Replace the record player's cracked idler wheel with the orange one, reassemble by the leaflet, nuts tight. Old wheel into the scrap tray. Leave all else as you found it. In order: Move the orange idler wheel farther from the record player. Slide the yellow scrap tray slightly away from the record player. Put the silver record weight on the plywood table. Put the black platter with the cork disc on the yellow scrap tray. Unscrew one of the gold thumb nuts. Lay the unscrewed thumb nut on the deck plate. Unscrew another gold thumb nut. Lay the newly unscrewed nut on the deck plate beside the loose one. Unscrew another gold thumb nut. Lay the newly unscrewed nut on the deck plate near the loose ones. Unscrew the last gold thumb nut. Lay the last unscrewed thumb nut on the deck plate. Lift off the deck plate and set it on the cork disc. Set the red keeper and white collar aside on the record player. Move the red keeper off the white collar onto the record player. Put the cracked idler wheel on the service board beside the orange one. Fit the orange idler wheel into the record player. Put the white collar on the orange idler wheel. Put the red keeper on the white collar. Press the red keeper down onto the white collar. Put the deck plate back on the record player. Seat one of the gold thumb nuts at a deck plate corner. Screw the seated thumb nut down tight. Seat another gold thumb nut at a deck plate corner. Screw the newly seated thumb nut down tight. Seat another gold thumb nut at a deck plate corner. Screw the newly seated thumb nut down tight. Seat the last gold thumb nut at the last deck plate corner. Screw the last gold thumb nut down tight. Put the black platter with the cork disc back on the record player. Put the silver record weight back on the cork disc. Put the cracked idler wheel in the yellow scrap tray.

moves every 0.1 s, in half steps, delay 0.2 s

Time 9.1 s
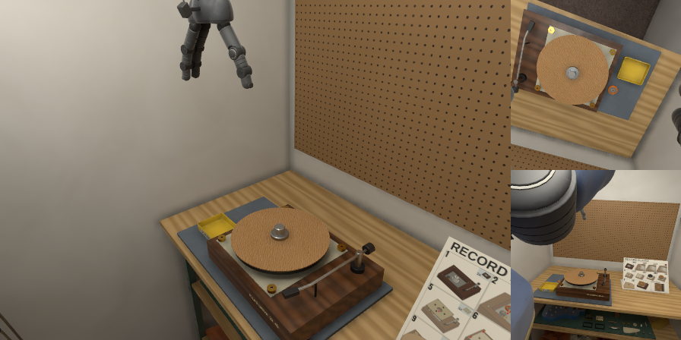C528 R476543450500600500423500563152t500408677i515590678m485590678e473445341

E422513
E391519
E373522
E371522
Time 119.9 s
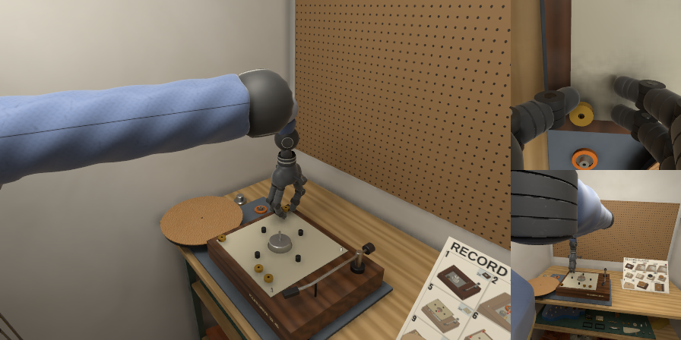C528 R518669499500600500418500443033t500471677i515526678m485526678e497545400

R571500485
R566498424
R525500413
R469504445
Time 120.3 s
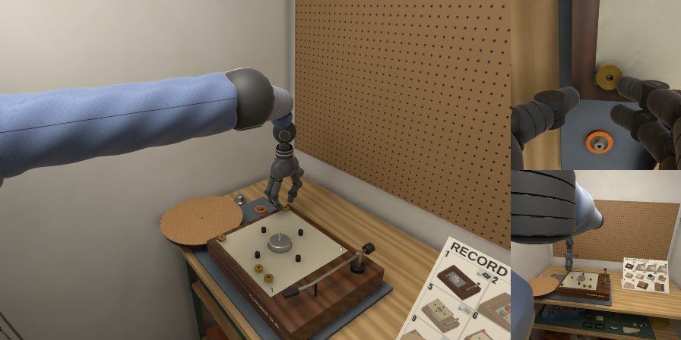C528 R520669508499600499418499443033t500473677i515532679m485526678e492547410

R427502518e496494507
R424498572
R470498583
R527506552
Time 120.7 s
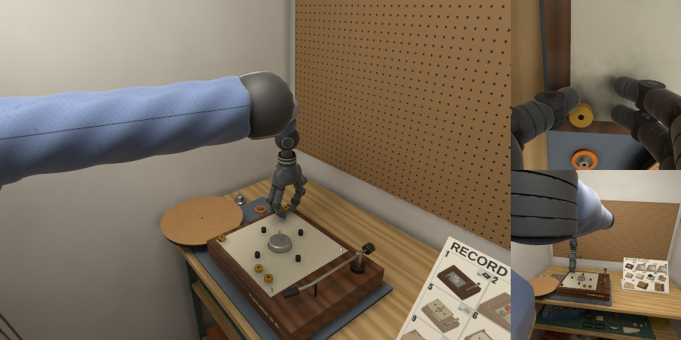C528 R518669499500600500418500443032t500471677i515526678m485526678e497546399

R570498482
R567498422
R525500413
R468504447
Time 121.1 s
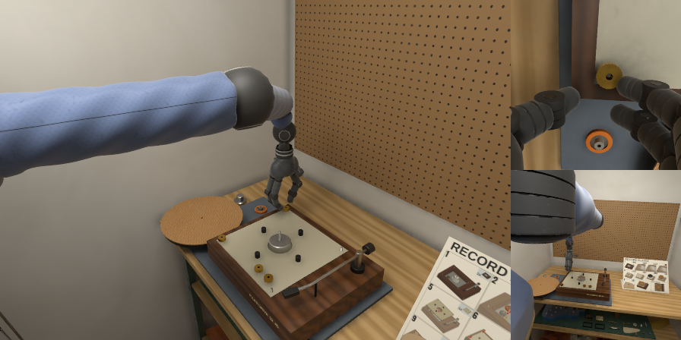C528 R520669508499600499418499443033t500473677i515532679m485526678e492547410

R427502518
R426498570
R469500581
R527508552
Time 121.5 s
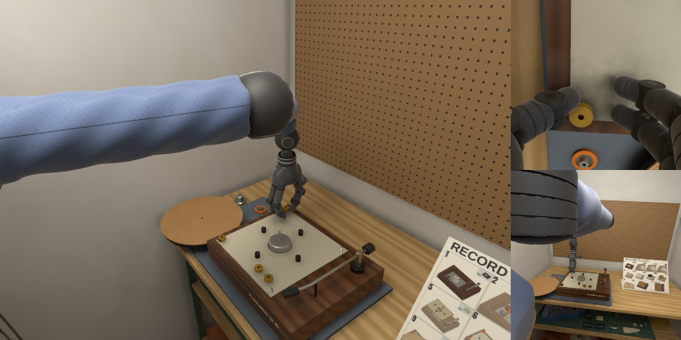C528 R518669499500600500418500443032t500471677i515526678m485526678e497546399

R570500482e498500503
R567498422e532486439
R524498415
R469500450m500494499
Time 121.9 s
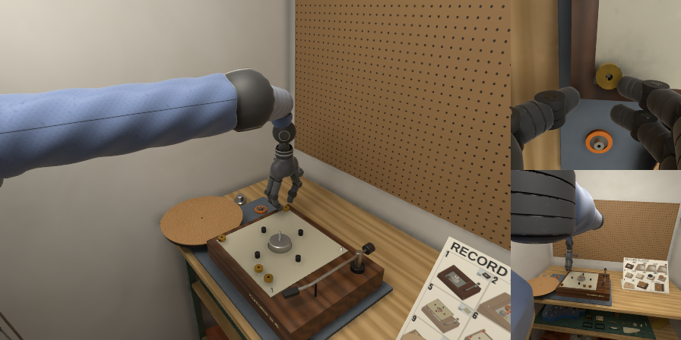C528 R520669508499600499418499443033t500473677i515532679m485526678e492547410

R427500518
R427498569m500499500
R471500582
R527506552
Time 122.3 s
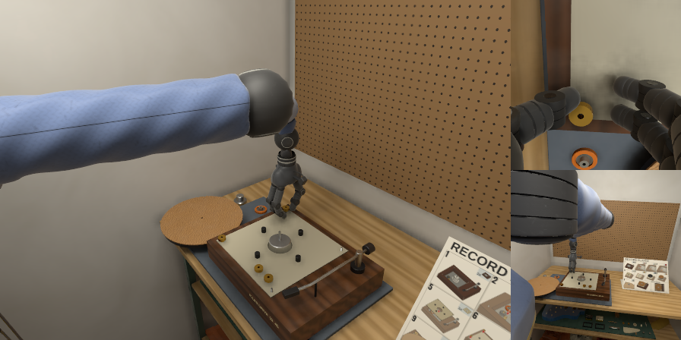C528 R518669499500600500418500443032t500471677i515526678m485526678e497545400

R569498484
R568498428501502498500
R524502446501512498500
R474508499501522498500
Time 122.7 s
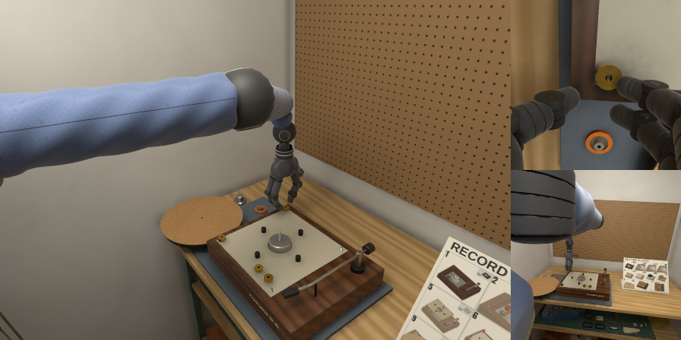C528 R520669508499600499418499443033t500473677i515532679m485525678e492547410

R460512526501524498500m500495499
R480510511498524499500m500496499
R497504498500516500500m500499500
hold
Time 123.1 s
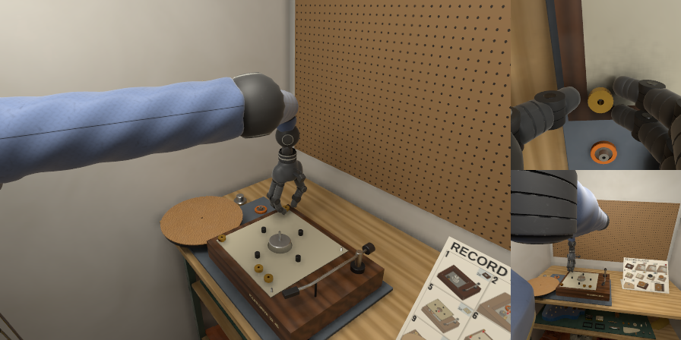C528 R520670504500600500411500454030t500473677i515526678m485526678e495549405

hold
hold
hold
hold
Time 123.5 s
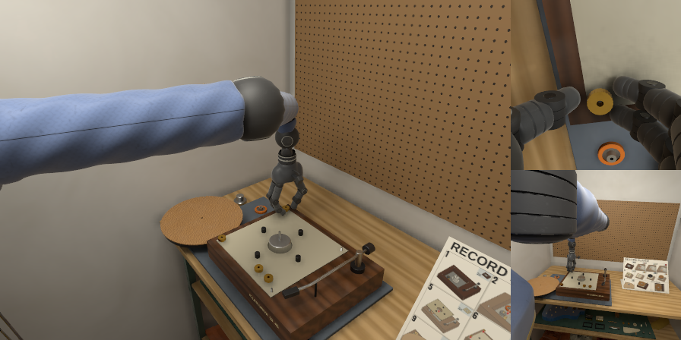C528 R520671503500600500408500460030t500473677i515526678m485525678e495550404

Rt500505500i500495500m500494500
R496498499
Rt500505500i500495500m500494500
Rt500505500i500495500m500494500
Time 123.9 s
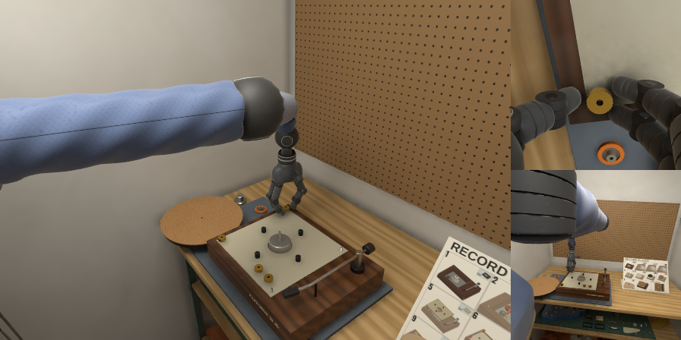C528 R520671504500600500408500460025t500475677i515524678m485523678e495550404

Rt500505500i500495500m500494500
Rt500505500i500495500m500499499
Rt500499500i500494500
Rt500504498i500497499m500494498
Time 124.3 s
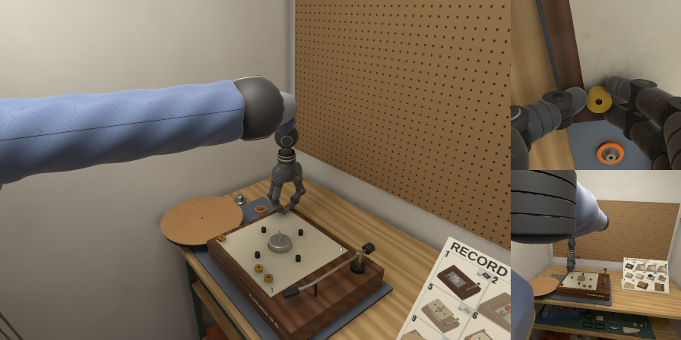C528 R520671504500600500408500460016t500480677i515518678m485519679e495550404

Rt500509496i500495497m500489497
Rt500511496i500494497m500488497
Rm500490497
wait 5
R497500501500494500500
R497500501500484500500
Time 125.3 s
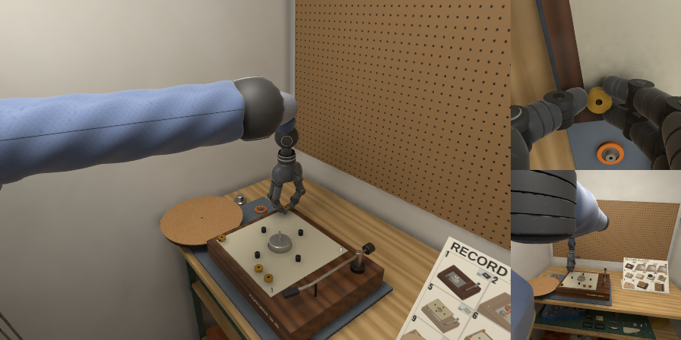C528 R520671504500600500408500460013t500481676i515516678m485518679e495550404

R497500501498476499500e492488512
R497500501498474499500
R497498501500478500500
R497494498501486498500
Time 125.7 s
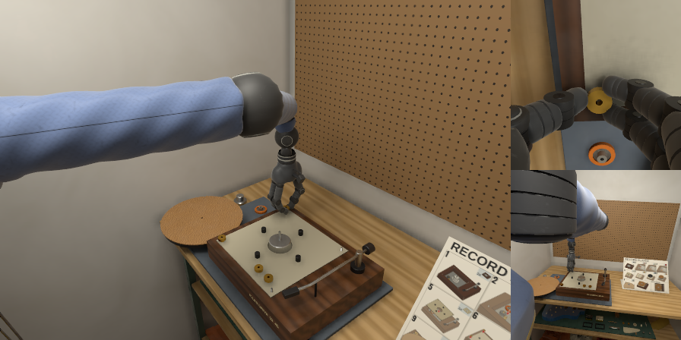C528 R520671504500600500414500449013t500481676i515515678m485518679e494548405

R497490498
R498482499500500500500t500511496i500494498m500490497
R498476499t500512495i500493497m500489496
R497474498500502500500t500513495i500492497m500488495
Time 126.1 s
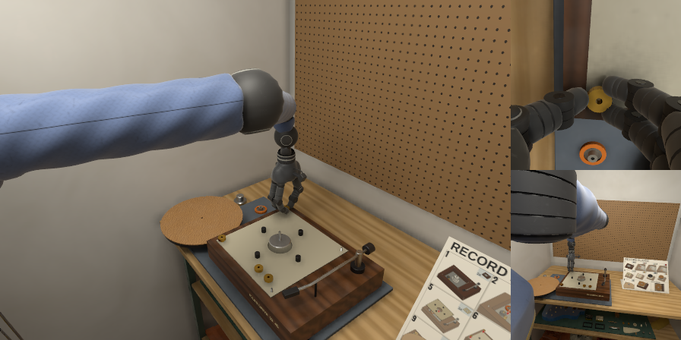C528 R520670504500600500419500441012t500482676i515515678m485517679e494547405

R495480497t500506498m500491497
R493480496500502500500t500503500i500496499m500493498
R482484483t500503499i500496499m500495499
R482492480t500496504i500502503m500501503
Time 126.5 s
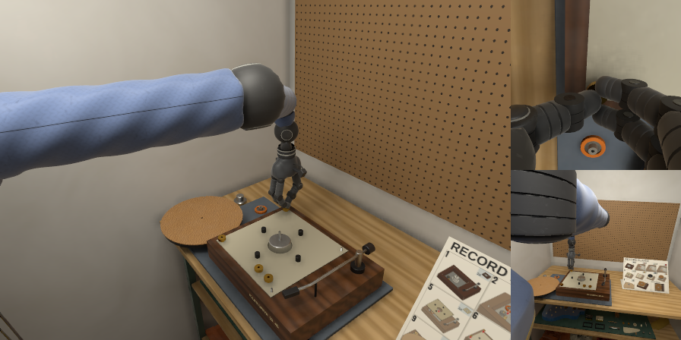C528 R520665503500600500418500442000t500493672i515508675m485507675e495544404

Rt500497504i500502503m500501503
Ri500500503m500500502
R497500501500500500500t500501501i500497501
Rt500499500i500500501m500502500
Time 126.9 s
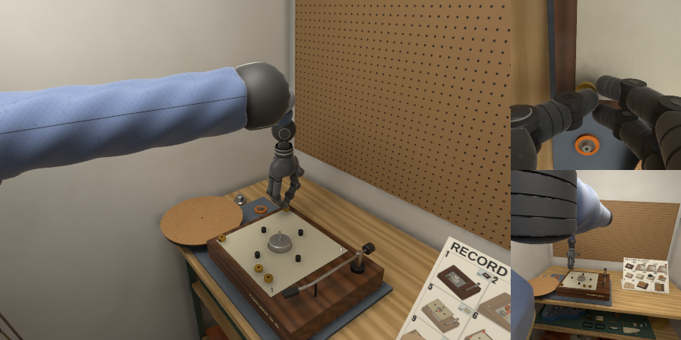C528 R518664501500600500418500443000t500491676i515510678m485508678e497543400

Rt500491501i500508500m500510500
Rt500484501i500516500m500517500
Rt500484500i500516499m500516500
hold
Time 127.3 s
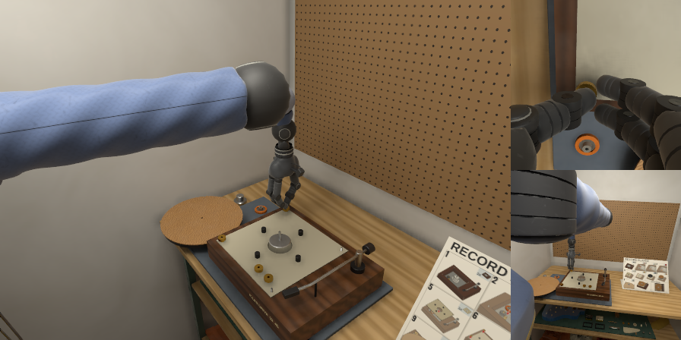C528 R518664501500600500418500443003t500486677i515512678m485512678e497543400

hold
Ri500502500
hold
R503500507
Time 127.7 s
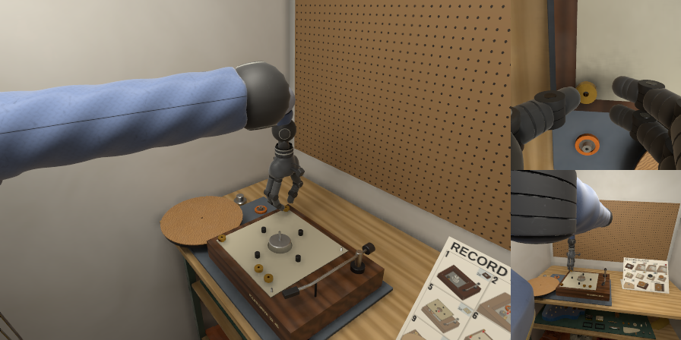C528 R518664501500600500418500443030t500473677i515525678m485525678e497543400

R511500520
R511500520
R503500509
hold
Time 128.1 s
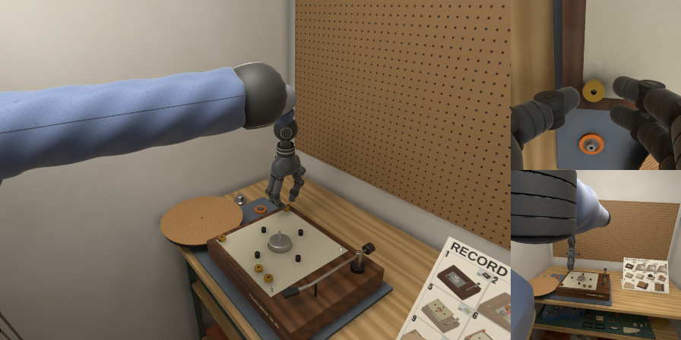C528 R519664504500600500418500443030t500473677i515525678m485525678e496543403

hold
R498512499
R497524501
R496528499
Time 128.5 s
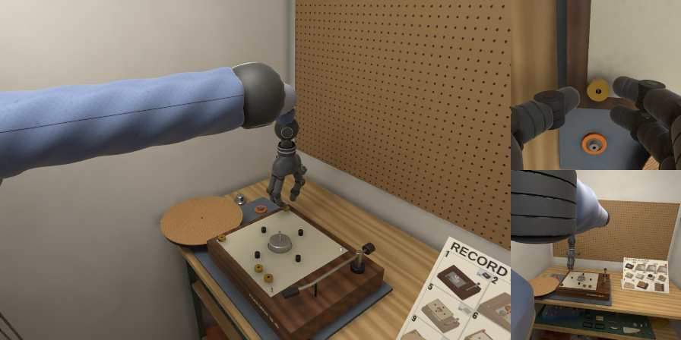C528 R520664504500600500418500443030t500473677i515525678m485525678e495543404

R497522501
R497512501
hold
hold
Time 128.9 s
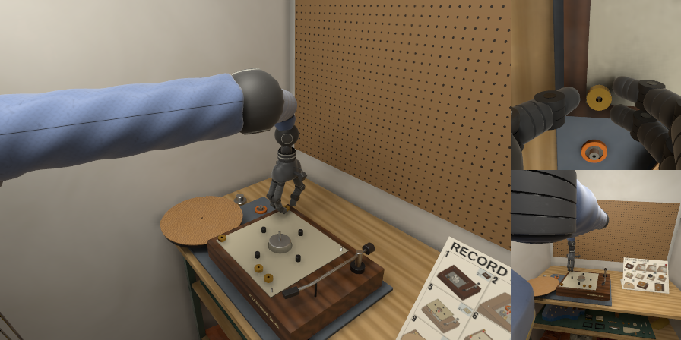C528 R520670504500600500418500443030t500473677i515525678m485525678e495547405

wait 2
R497500493
R495498468
R488496451
R462496496
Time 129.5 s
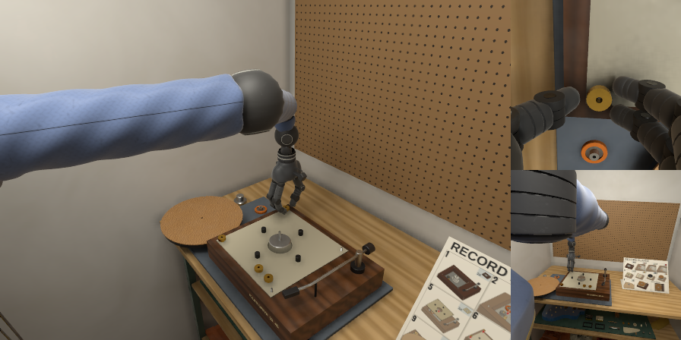C528 R520670504500600500418500443030t500473677i515525678m485525678e495547404

R441498559
R470502583
R527508557t500503500
R568500486t500501500
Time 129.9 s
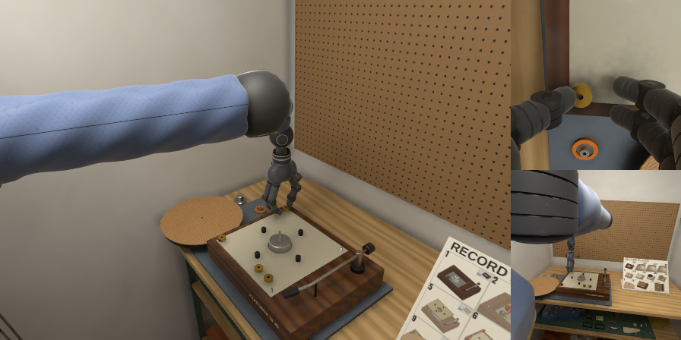C528 R514668503500600501418501443032t500471677i515525678m485526678e496546403

R567498422500500500500e531490444
R528500413i500493499e540486426
R469502450
R426502520
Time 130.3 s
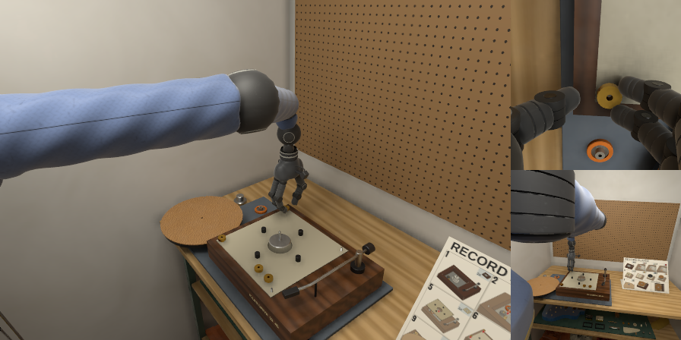C528 R523669503499600500418499443034t500473677i515528678m485531679e494547405

R424498569
R468500582
R527506552t500506499
R570500482t500502500
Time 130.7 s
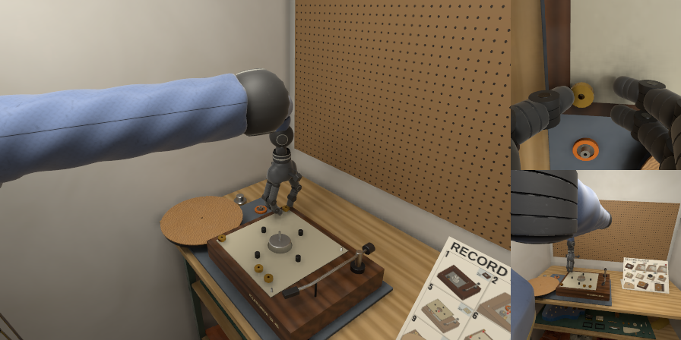C528 R514668504500600501418501443035t500469677i515526678m485526678e495546403

R567498422
R525500413t500499500
R470502448m500494499e527488443
R427502518
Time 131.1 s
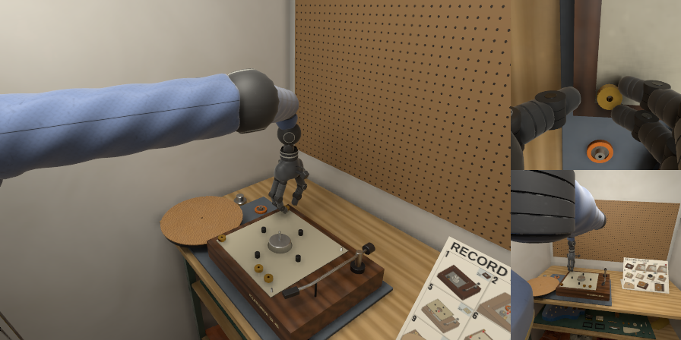C528 R523669503499600500418499443034t500474677i515528679m485531679e494547405

R424498572
R468500582
R527506552t500506499
R570498482t500502500
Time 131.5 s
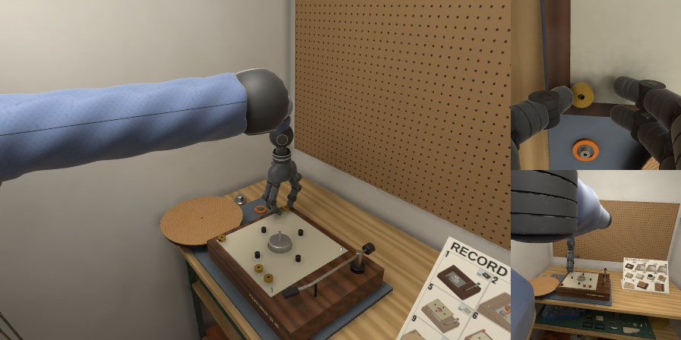C528 R514669504500600501418501443035t500468677i515526678m485526678e495546404

R568498428500502500500
R527502446501512498500
R475508498501520498500
R460512523501524498500m500494499
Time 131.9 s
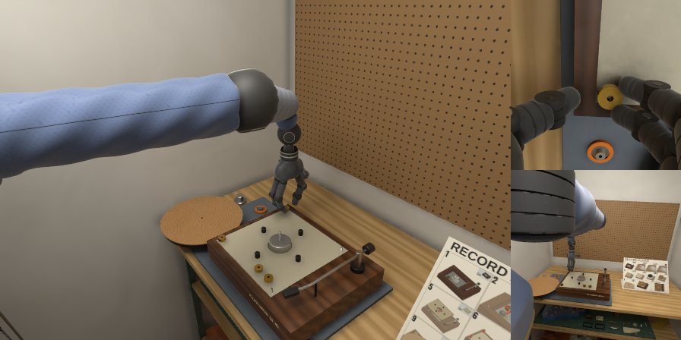C528 R523669504499600500418499443034t500473677i515528679m485531679e494547406

R479508513498526499500m500495499
Rm500499500
R498500496500506500500
hold
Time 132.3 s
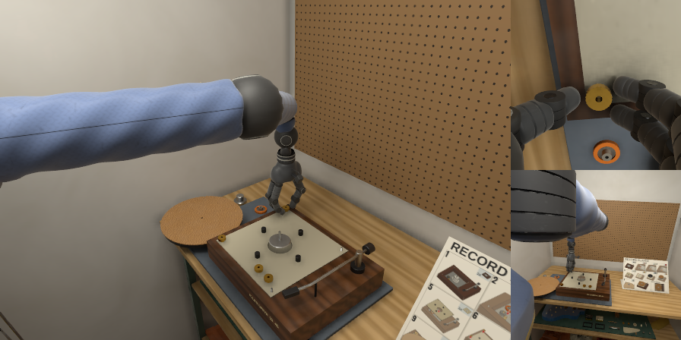C528 R520671504500600500409500458030t500473677i515526678m485525678e494550405

hold
hold
hold
R497498501t500505500i500495500m500495500
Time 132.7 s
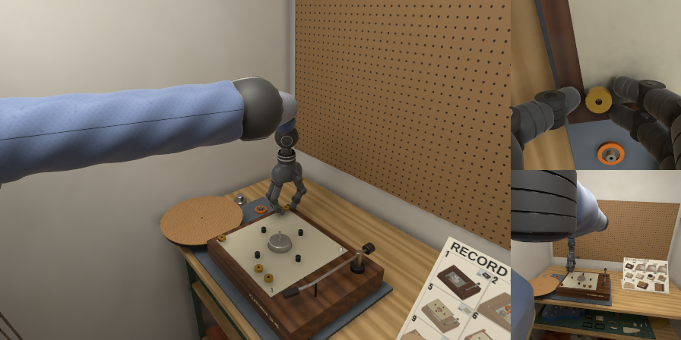C528 R520671504500600500408500461030t500473677i515526678m485525678e494550405

hold
Rt500505500i500495500m500495500
Rt500505500i500495500m500495500
Rt500505500i500495500m500495500
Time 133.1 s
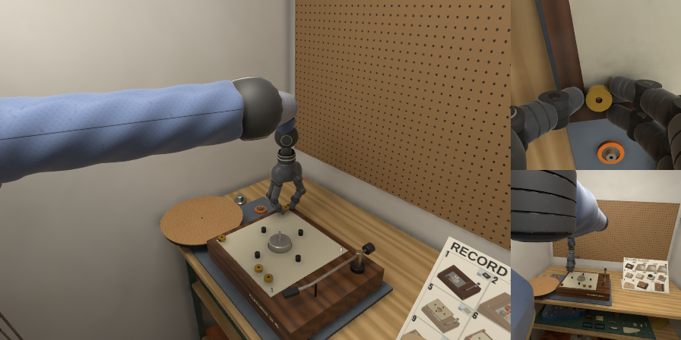C528 R520671504500600500408500460022t500477677i515522678m485521678e494550405

Rt500502500i500495500m500495500
Ri500499499m500499499
Rt500507497i500495498m500496498
Rt500512495i500492497m500493497
Rt500515494i500489496m500490496
hold
Ri500489496m500491497
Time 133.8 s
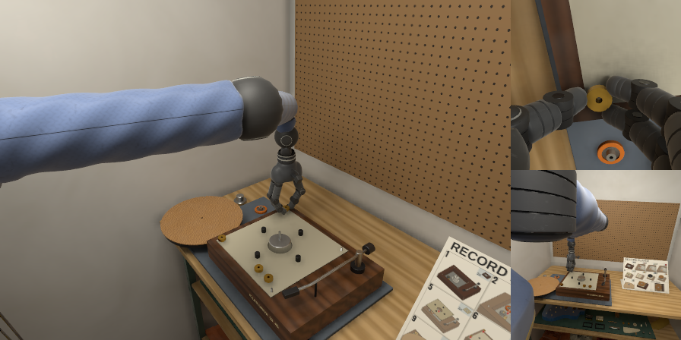C528 R520671504500600500408500460014t500481676i515519678m485517678e494550405

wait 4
R497500498501494498500
R497500498501482498500
R497498498500476500500
R497500501500474500500
